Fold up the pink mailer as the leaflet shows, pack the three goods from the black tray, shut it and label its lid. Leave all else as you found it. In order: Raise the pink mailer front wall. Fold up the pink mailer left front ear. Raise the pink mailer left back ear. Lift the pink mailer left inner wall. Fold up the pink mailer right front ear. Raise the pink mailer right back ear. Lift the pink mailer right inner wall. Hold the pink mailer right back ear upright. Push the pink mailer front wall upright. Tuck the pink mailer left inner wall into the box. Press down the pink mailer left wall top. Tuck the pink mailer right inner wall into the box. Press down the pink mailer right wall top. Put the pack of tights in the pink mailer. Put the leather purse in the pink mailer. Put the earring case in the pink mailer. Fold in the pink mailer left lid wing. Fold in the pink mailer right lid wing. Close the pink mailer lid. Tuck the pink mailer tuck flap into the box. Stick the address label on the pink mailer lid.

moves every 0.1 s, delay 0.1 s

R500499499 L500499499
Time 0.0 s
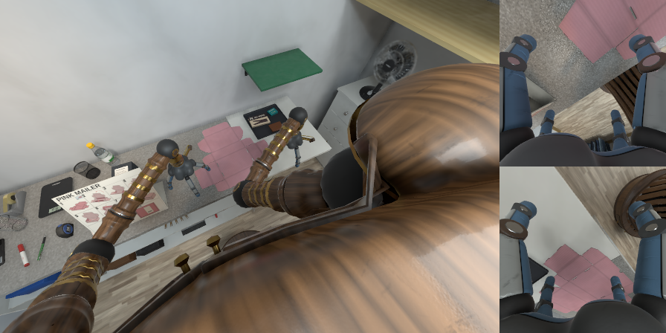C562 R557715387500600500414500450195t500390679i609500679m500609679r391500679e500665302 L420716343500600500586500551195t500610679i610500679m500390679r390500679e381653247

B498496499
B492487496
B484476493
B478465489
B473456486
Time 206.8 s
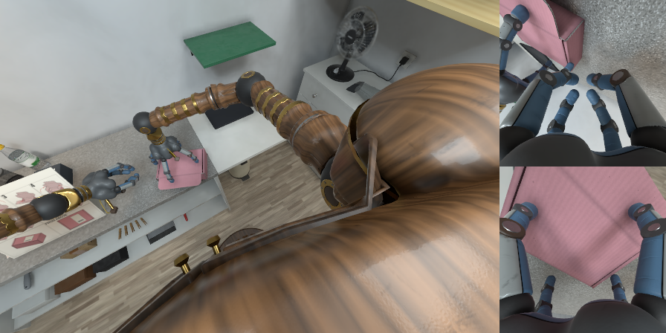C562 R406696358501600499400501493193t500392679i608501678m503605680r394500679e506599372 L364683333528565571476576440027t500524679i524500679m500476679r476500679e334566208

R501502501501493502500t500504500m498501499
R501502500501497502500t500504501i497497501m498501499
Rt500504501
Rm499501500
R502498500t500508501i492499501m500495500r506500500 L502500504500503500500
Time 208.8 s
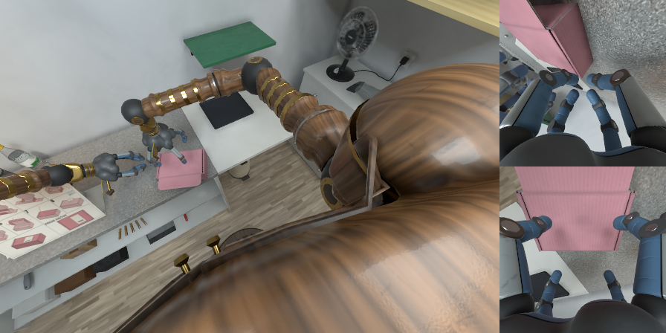C562 R408677360498599510421493560145t500418679i582500679m500582679r418500679e511590375 L366688351553565554454576455027t500524679i524500679m500476679r476500679e338566241

R504508487 L510502501
R506516474 L519504502
R506519469 L523505503
R505517470500500500500e492511494 L521505503
R506518470499500499500e490511493 L518507502
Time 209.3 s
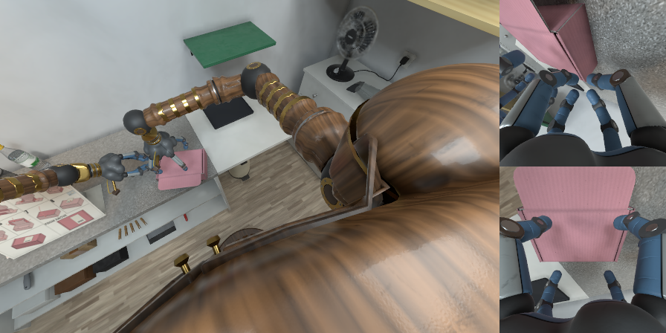C562 R409682352498599510421492560145t500418679i582500679m500582679r418500679e510595374 L372690352553565554454576454027t500524679i524500679m500476679r476500679e338567242

R505518472e492513493 L514510501
R504518481e495513494 L508514501
R503517491e497511495 L503515500
R502512497502500501500 L502509499
R502507499505500501500 L501503499
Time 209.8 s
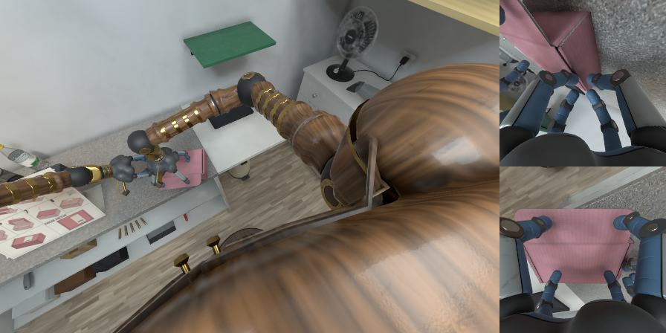C562 R411693340499600510421493560145t500418679i582500679m500582679r418500679e506601371 L378696353554564555454577455027t500524679i522496678m500476679r476500679e338573244

R502506498509500501500
R502507497513500501500 L501501500i503506502
R502509499515500502500 Li503507502
R501509502516500502500e480498491
R501507504516500501500e479497490 Li504508502
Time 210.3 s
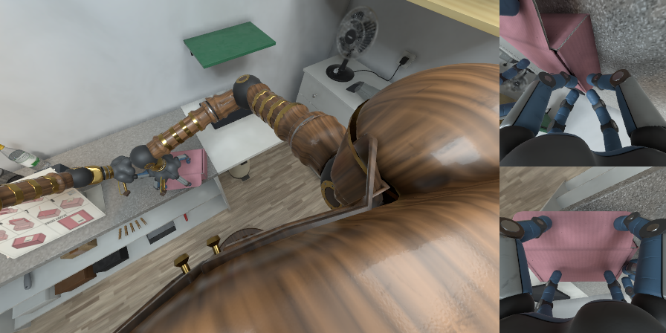C562 R411696340495596526421480558145t500418679i582501678m500582679r418500679e502601370 L377696353554564555454577455027t500524679i522495678m500476679r476500679e338574244

R501506506514501500500i502499501e481499490 Li504509502
R501505507510501500500e485500492 Li504510502
R501503506507501499500 Li505511502
R502499500502501499500 Li505512503
R503496493496501498500i499502501 Li506512503
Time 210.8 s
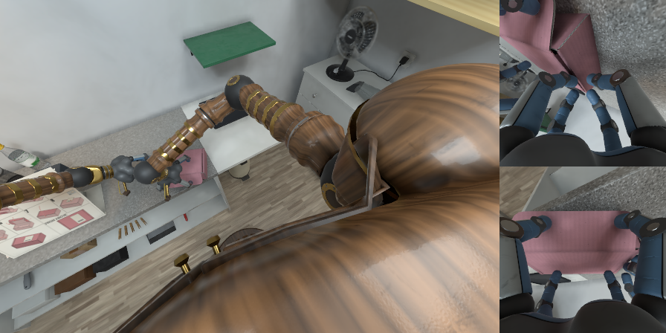C562 R410697343493590544422468553146t500417678i584498679m500582679r418500679e496599367 L377696354554564555455577455027t500524679i522496678m500476679r476500679e338573245

R503494488492500497500i498502501 Li506513503
R503493485492500498500 Li506514503
R504494483
R503495483i499500500 Li506515503
R502497489e492498496 Li507515503
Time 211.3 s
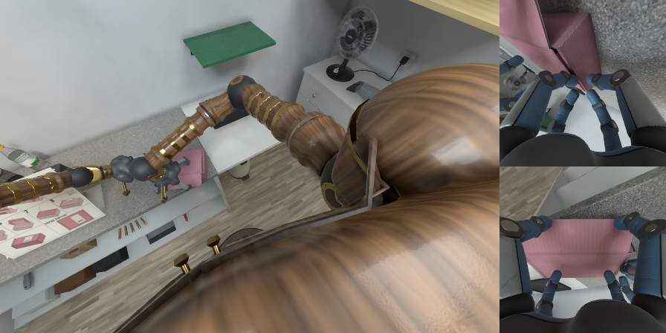C562 R412695335495594534421476556145t500418679i583501680m500582679r418500679e498600367 L377696353554564554455577455027t500524679i522497678m500476679r476500679e338573244

Li507515503
Ri500499499 Li507516503
Li508516503
R502500501
R501502502501500500500 L501505499i508517502
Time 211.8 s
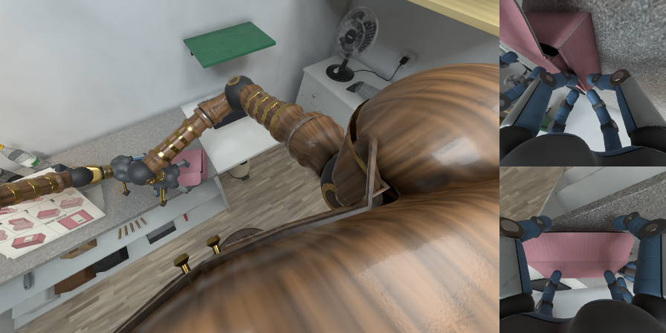C562 R412694333495594534421475556145t500417679i582500679m500582679r418500679e497599367 L377696353554564555455577455027t500524679i522498679m500476679r476500679e338573244

R500502505502501500500 L501506499
R500496509503501500500 Li509518503
R500489512503500500500
R499487514i500501500 Li509519503
R498488516500500501500 Li510520503
